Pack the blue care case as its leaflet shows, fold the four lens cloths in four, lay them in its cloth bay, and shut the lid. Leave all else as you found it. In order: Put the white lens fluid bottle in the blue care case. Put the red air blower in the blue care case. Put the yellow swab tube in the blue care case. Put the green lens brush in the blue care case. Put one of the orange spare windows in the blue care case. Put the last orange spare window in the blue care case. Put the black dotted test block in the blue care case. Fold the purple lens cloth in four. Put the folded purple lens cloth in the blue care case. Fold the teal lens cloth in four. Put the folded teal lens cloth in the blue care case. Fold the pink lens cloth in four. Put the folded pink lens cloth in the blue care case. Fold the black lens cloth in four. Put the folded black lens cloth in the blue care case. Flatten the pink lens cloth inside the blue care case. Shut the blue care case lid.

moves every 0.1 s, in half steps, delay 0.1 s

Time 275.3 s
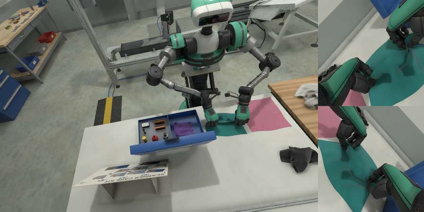C552 R561727381500600499543500409002t515540623i520554625m504559625r487554622l473555609e473646422 L600728379500600500523499597000t515461622i520447624m504446624r487450622l472448609e668681460

R499500498t501509497l500499500 L502500499i500506498
Rl500499500 Lr500501500l500501500
Ri500493497m500497499r500499500
Rl500499500
R500498500500502500500
R499490498500504500500t501510497 L500492500498504501500
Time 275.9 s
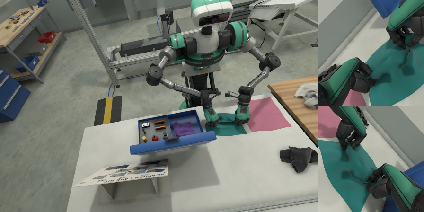C552 R561727381500600500542500409001t515540623i522554625m504558624r487552622l472553609e473646422 L600728379500600501523499597000t516461622i521447624m504447624r487451622l472449609e668681460

R500478497500508500500 L501484502498508501500
R500464494500512500500i499493498 L500472503500512500500
R503456492500510500500 L503466503500512500500m500502500
R505454485500502500500i499492497m500497499 L503462500500510500500
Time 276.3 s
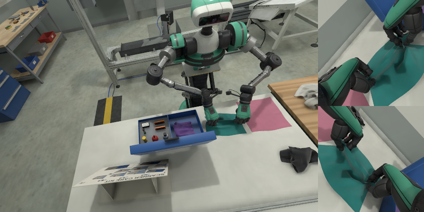C552 R561721380500600500536500407001t515540623i521554625m504558624r487552622l472553609e473644422 L600723379500600500530500596000t515460622i521447625m504448624r487451622l472449609e669679460

R507456481500494500500t501510496i499492497r500499500l500499500 L504462499
R508456475500490500500 L505460496500498500500t501491497i499507498e505480490
R508458475501488502500 L506458495500492500500
R508458472500488500500 L508456491500488500500r500501500l500501500
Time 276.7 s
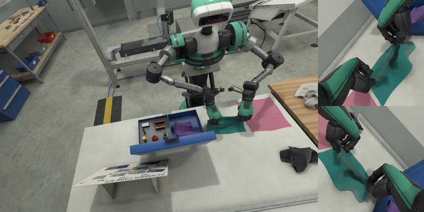C552 R563712375499600500542500409001t515540623i521554625m504558624r487551622l472552609e473640422 L601715378500600500529500596000t515460623i521447625m504448624r487451622l472449609e671676459

R511460472500488500500 L509458489500486500500m500502499
R511466470500488500500 L509462489500486500500t501490497i500507497
R511470467500488500500 L510466487500486500500
R511476464499486498500 L510470484500486500500
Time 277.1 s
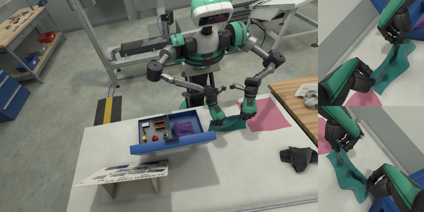C552 R565705369499600500549500413001t515540623i521554625m504558624r487551622l472552609e475637421 L603707376500600500520500598000t515460623i521447625m504448624r487452622l472450609e670674456

R511480461496486498500 L511476480499486498500i499508497r500501500
R513488460496486498500e518492493 L512480477497486500500l500501500
R515492456496486498500e519500491 L512486474496486501500
R513494454497486497500e521506490 L513490473496484501500
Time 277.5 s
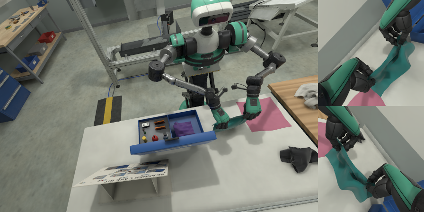C552 R568702361501600498558498419001t515540623i521554625m504558624r487551622l472552609e478636420 L605703371500600498510502599000t515460623i521447625m504448624r487453622l472451609e668672454

R515496456499488498500 L513492473497484500500m501502499
R513494460499488498500 L512494474497486500500
R511494464496490498500 L509494477496488498500
R509496471496492498500 L508496482497490500500
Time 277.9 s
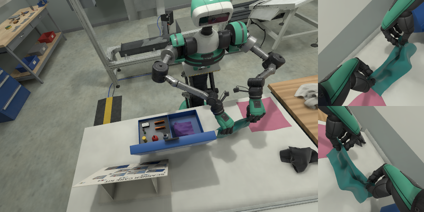C552 R571701352502600497565496424001t515540623i521554625m504558625r487551622l472552609e483638417 L608702365500600496500504600000t515460623i521447625m504448624r487453622l472451609e666672452

R506496479497494500500 L507496486497494500500
R502498490
hold
hold
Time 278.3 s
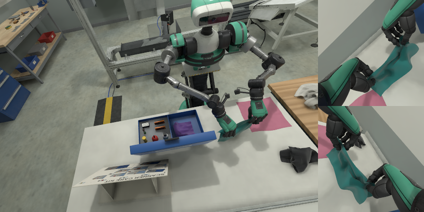C552 R572700349503600496567495426001t515540623i521554625m504558625r487551622l472552609e485639417 L609702363500600495497505600000t515460623i521447625m505448624r487453622l472451609e665672451

L500500503500500500500
hold
hold
hold
hold
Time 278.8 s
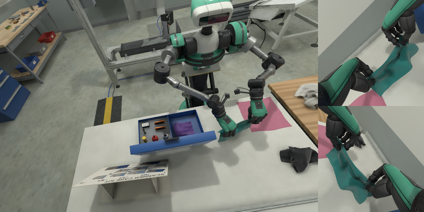C552 R572701350503600496567495426001t515540623i521554625m504558625r487551622l472552609e485639417 L608702363500600495497505600000t515460623i521447625m505448624r487453622l472451609e665672451

hold
R496500511501500502500 L498500510503500500500
R493500522504500502500 L493500522506500500500
R489500533507502505500 L489500533507500499500
R486500539508502506500 L487500540508502501500
